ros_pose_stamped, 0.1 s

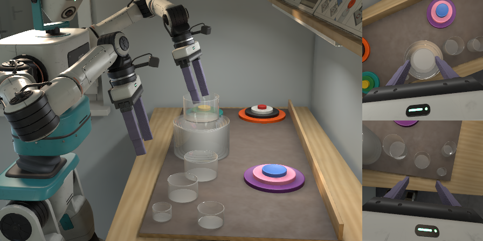R 375 -239 171, 25 0 -97, 0 -100 0, 91. L 499 89 206, 28 -7 -96, -22 -97 0, 85. Base. Camera 597 -1339 603, -11 94 -32, 99 11 -2
right_pose: {position: {x: 0.3752, y: -0.2394, z: 0.1708}, orientation: {x: -0.992, y: -0.001, z: -0.124, w: 0.001}}
right_gripper: {position: 0.0914}
left_pose: {position: {x: 0.4995, y: 0.0885, z: 0.2057}, orientation: {x: 0.983, y: -0.111, z: 0.146, w: 0.018}}
left_gripper: {position: 0.0850}
base: {forward: 0.0000, left: 0.0000, turn_left: 0.000}

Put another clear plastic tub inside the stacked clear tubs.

right_pose: {position: {x: 0.3752, y: -0.2397, z: 0.1710}, orientation: {x: -0.992, y: -0.001, z: -0.124, w: 0.001}}
left_pose: {position: {x: 0.4995, y: 0.0887, z: 0.1968}, orientation: {x: 0.983, y: -0.112, z: 0.146, w: 0.018}}
left_gripper: {position: 0.0873}
